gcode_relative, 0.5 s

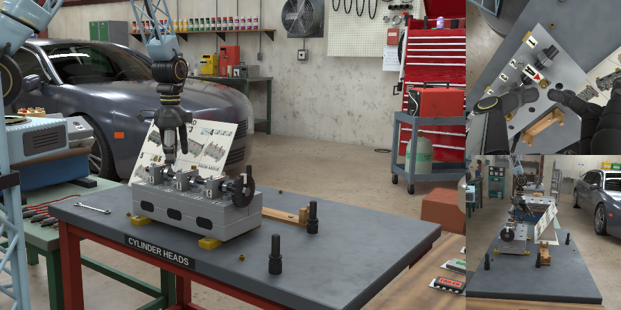R 477 -242 180, -3 -2 -100, 91 42 -3, 13, tips 0 -20 157, 30 125 156, 0 17 160, -30 125 157. Camera -808 -1011 524, 89 39 -21, 40 -92 0

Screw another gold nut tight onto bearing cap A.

G91 G1 X-4.4 Y11.7 Z-0.5 A-1.6 B2.9 C-17.6 S13.5
